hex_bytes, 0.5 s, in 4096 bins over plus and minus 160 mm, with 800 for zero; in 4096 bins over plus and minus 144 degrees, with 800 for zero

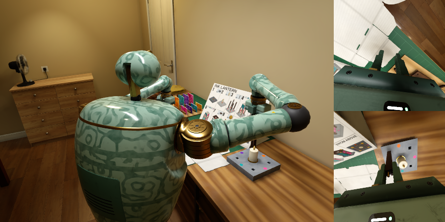R 400 479 902, 2 100 0, 43 0 -90, 17. L -31 542 1256, 0 100 0, -74 -1 67, 32. Base. Camera 660, -2 39 92, 100 6 0

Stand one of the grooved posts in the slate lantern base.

80F7F9812800800800FFF800800800800800800B54800800800
